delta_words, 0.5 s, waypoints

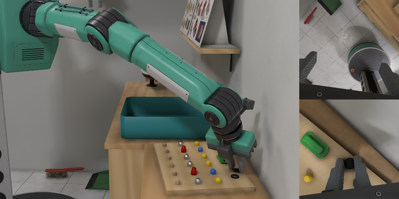R 225 401 888, 30 87 40, 80 0 -60, 18. L -298 -7 2096, 0 100 0, 55 0 -84, 110. Base. Camera 431, 0 24 97, 100 0 0

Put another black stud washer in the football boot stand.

R left 10 up 50 away 10 tipaway 0 close 18 L up 1 tipaway 0 B500500500
